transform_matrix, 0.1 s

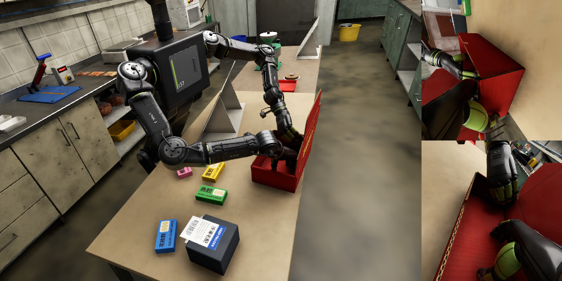R 508 -2 797, 1 0 -100, 23 97 1, 72, tips 16 4 124, 21 90 125, 5 91 125, -13 91 122, -27 90 109. L 507 168 827, 75 17 -64, -11 98 14, 14, tips 15 -32 125, 20 -62 126, 4 -62 125, -12 -61 121, -28 -65 109. Base. Camera 782 -686 1455, -55 62 -56, 80 59 -14
right matrix: -0.972 0.233 0.015 0.508 0.233 0.972 0.004 -0.002 -0.013 0.007 -1.000 0.797; gripper: 0.072; thumb: 0.016 0.004 0.124; index: 0.021 0.090 0.125; middle: 0.005 0.091 0.125; ring: -0.013 0.091 0.122; little: -0.027 0.090 0.109
left matrix: -0.652 -0.113 0.749 0.507 0.029 0.984 0.174 0.168 -0.757 0.135 -0.639 0.827; gripper: 0.014; thumb: 0.015 -0.032 0.125; index: 0.020 -0.062 0.126; middle: 0.004 -0.062 0.125; ring: -0.012 -0.061 0.121; little: -0.028 -0.065 0.109
base: 0.000 0.000 0.000

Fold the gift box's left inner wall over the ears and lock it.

right matrix: -0.973 0.232 0.009 0.506 0.232 0.973 0.003 -0.006 -0.008 0.005 -1.000 0.786; gripper: 0.071; thumb: 0.015 0.004 0.125; index: 0.021 0.089 0.125; middle: 0.004 0.090 0.126; ring: -0.012 0.091 0.122; little: -0.028 0.093 0.108
left matrix: -0.653 -0.113 0.749 0.507 0.029 0.984 0.174 0.169 -0.757 0.136 -0.639 0.819; gripper: 0.006; thumb: 0.016 -0.038 0.123; index: 0.020 -0.057 0.124; middle: 0.005 -0.060 0.124; ring: -0.012 -0.058 0.122; little: -0.027 -0.061 0.109
